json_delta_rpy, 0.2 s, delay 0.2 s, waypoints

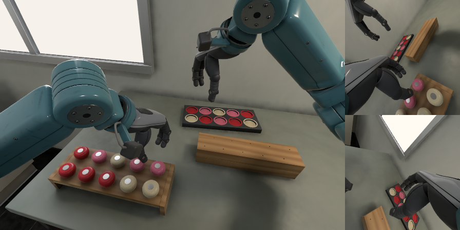R 531 -208 234, 0 0 -100, 100 1 0, 66, tips 15 7 124, 21 87 126, 4 87 125. L 454 -50 133, -1 2 -100, -62 79 2, 45, tips 15 -17 124, 24 -77 125, 6 -77 125. Base. Head -16 38. Camera 191 -24 441, 76 -22 -61, -28 -96 0

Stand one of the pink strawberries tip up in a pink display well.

{"right": {"position": {"x": -1.2, "y": -0.1, "z": -0.1}, "rotation": {"roll": 0.0, "pitch": -0.1, "yaw": 0.5}, "thumb": {"thumb_x": -0.2, "thumb_y": -0.6, "thumb_z": 0.0}, "index": {"index_x": 0.0, "index_y": -0.4, "index_z": 0.0}, "middle": {"middle_x": 0.0, "middle_y": 1.1, "middle_z": 0.2}}, "left": {"position": {"x": -4.7, "y": -9.4, "z": -10.0}, "rotation": {"roll": -0.7, "pitch": -0.5, "yaw": -1.8}, "thumb": {"thumb_x": 0.0, "thumb_y": 0.7, "thumb_z": 0.1}, "index": {"index_x": 0.0, "index_y": -0.4, "index_z": -0.2}, "middle": {"middle_x": 0.8, "middle_y": -0.6, "middle_z": 0.5}}, "base": {"forward": -0.2, "left": 0.3, "turn_left": 0.0}, "head": {"pan": -0.1, "tilt": -0.1}}
